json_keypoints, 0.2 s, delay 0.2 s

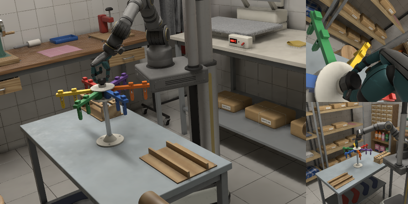R 434 383 278, -1 1 -100, 98 -22 -1, 16, tips 11 18 104, 18 58 106, 6 36 54. Base. Camera 685 2015 775, -25 -90 -35, -95 30 -9
{"arm": {"points": [435.1, 382.0, 397.6, 416.7, 387.1, 277.7, 452.0, 379.2, 277.5], "thumb": [10.5, 18.3, 104.1], "index": [18.0, 57.7, 105.5], "middle": [5.7, 36.4, 53.8]}, "base": [0.0, 0.0, 0.000]}

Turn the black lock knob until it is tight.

{"arm": {"points": [432.7, 384.9, 399.1, 426.6, 393.9, 279.1, 439.6, 375.7, 279.2], "thumb": [19.0, 45.9, 94.5], "index": [16.7, 30.6, 94.1], "middle": [5.7, 38.1, 52.3]}, "base": [0.0, 0.1, 0.000]}
